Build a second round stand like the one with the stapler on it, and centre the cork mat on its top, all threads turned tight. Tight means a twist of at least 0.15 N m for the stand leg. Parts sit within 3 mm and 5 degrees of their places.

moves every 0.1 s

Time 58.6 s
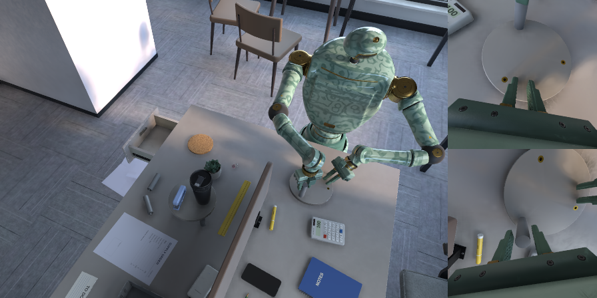C552 R584807433500600500597500524037e558753500 L618820451438576481471500596019e724771455

R499501500500463500500
R500500500500452500500
R499500500500449500500
R500500500499449500500
R500500500499450500500e498497500
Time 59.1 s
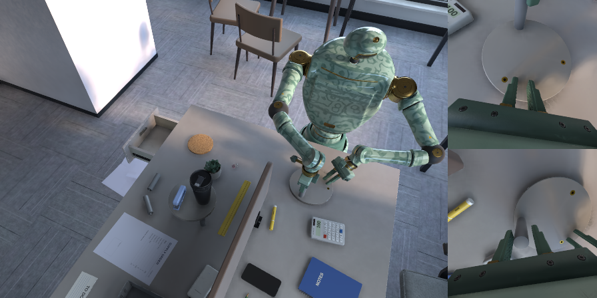C552 R584807433500600500546500589037e557749499 L618820451438576481471500596019e724771455

R500500500500450500500
R500501500500449500500
R499500500500449500500
R499500500500449499500
R500500500500449499500
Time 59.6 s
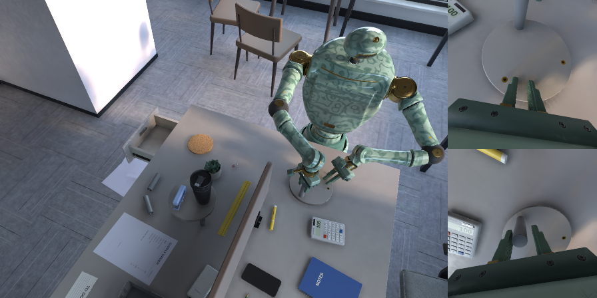C552 R584807433500600500463500593037e557746499 L618820451438576481471500596019e724771455

R500500500499449500500
R500500500499450500500
R500500500500449500500
R500500500500448500500
R500500500500450499500
